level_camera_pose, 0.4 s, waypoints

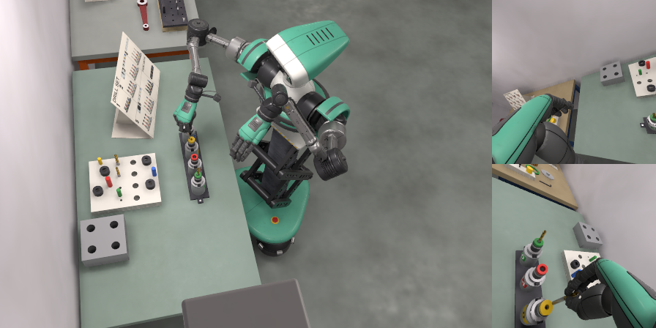R -121 1608 1150, -1 100 1, -47 0 -88, 0, tips 15 41 124, 24 53 125, 6 55 126, -10 41 61, -22 40 55. L 100 1294 870, 0 100 0, 74 0 67, 96, tips 15 12 123, 21 -106 124, 4 -106 125, -13 -107 122, -28 -104 102. Base. Camera 1834, 7 85 52, 100 -8 0
R470902538499600501453500412000t500500500i500500500m500500500r500500500l500500500 L525824467500600500574500567096t500500500i500500500m500500500r500500500l500500500 B500500500

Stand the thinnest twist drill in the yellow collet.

R474902539500600501455501411000t501504498i499498499m500498499
